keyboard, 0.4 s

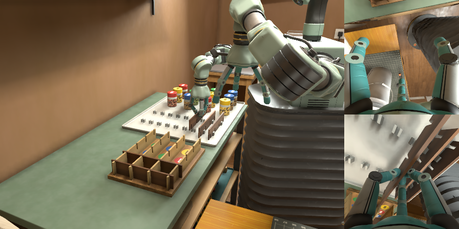R 133 522 1306, 0 100 0, 91 0 -42, 0, tips 0 -11 145, 5 5 145, -5 5 144. L 199 266 821, 0 100 0, 7 0 100, 142, tips 0 82 147, 71 -41 147, -71 -41 147. Base. Camera 594, 0 37 93, 100 0 0

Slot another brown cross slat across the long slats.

R> a26 r45 s51 q13 z37
